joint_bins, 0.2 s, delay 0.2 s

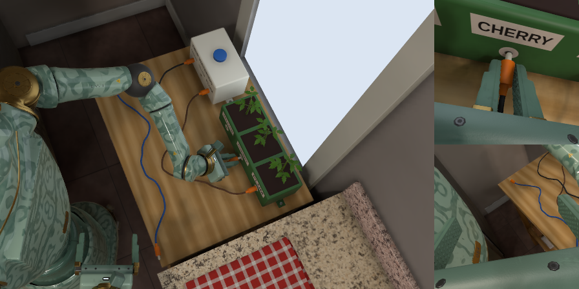R joints 23 37 -14 139 -102 86 -49, 295 -68 345, -11 95 -30, 98 6 -16, 110. L joints 73 28 -111 77 36 -79 -42, 618 257 50, 72 36 -59, 45 -89 -1, 15. Torso joints 360. Base. Camera 458 -247 1460, 7 36 -93, 100 4 9

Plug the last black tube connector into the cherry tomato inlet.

128 128 128 128 128 128 128 255 128 126 128 122 126 133 126 0 128 128 128 128
